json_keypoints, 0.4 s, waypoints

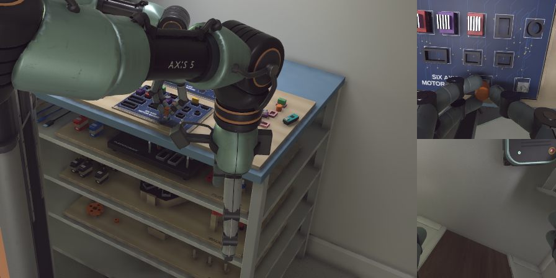R 327 -370 1069, 0 0 -100, 0 100 0, 126, tips 0 -75 146, 12 74 147, -12 74 147. L 215 287 838, -4 4 -100, 87 -49 -5, 5, tips 0 11 145, 12 -12 146, -12 -11 146. Base. Camera 266 -969 1584, 4 83 -55, 100 0 6
{"right": {"points": [327.5, -369.9, 1189.0, 327.3, -442.7, 1068.8, 327.3, -296.6, 1069.1], "thumb": [0.0, -74.9, 145.6], "index": [11.5, 73.6, 146.7], "middle": [-11.5, 73.6, 146.7]}, "left": {"points": [219.0, 282.1, 957.4, 225.6, 280.7, 836.9, 203.7, 293.2, 838.2], "thumb": [0.0, 10.5, 144.9], "index": [11.5, -12.4, 146.0], "middle": [-11.5, -11.2, 146.0]}, "base": [0.0, 0.0, 0.000]}

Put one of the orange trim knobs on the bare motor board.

{"right": {"points": [327.4, -369.8, 1189.0, 327.2, -442.7, 1068.9, 327.2, -296.6, 1069.1]}, "left": {"points": [218.2, 281.2, 949.9, 222.7, 281.1, 829.6, 205.4, 291.0, 830.5], "thumb": [0.0, 7.6, 143.9], "index": [11.5, -8.4, 145.0], "middle": [-11.5, -7.4, 144.7]}}
